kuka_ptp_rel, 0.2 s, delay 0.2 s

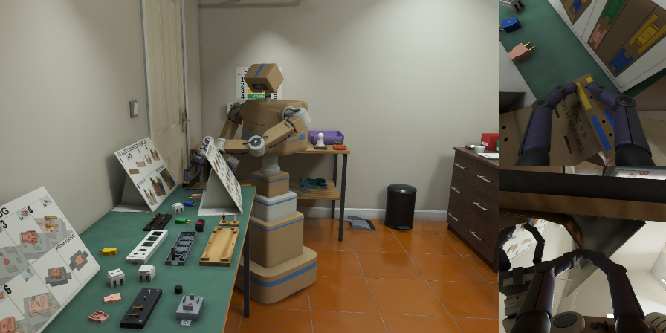R joints 31 11 -86 90 39 -13 -65, 435 89 55, 75 66 0, -66 75 -3, 0, tips 0 -7 145, 0 6 146. L joints 59 -14 -59 51 13 -79 149, 615 36 48, 68 20 -70, 28 -96 0, 15, tips 0 16 146, 0 -16 147. Torso joints 415. Base. Camera 1580 1736 587, -61 -75 -24, -78 63 0

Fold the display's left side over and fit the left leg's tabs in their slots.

R: PTP_REL {A1 -1.00, A2 0.45, A3 2.38, A4 0.81, A5 -1.99, A6 0.50, A7 7.33}
R: SET_thumb({thumb_x 0.0, thumb_y -4.8, thumb_z 3.9})
R: SET_index({index_x 0.0, index_y 5.9, index_z 5.9})
L: GRIP(17.1)
L: SET_index({index_x 0.0, index_y 1.7, index_z -0.9})
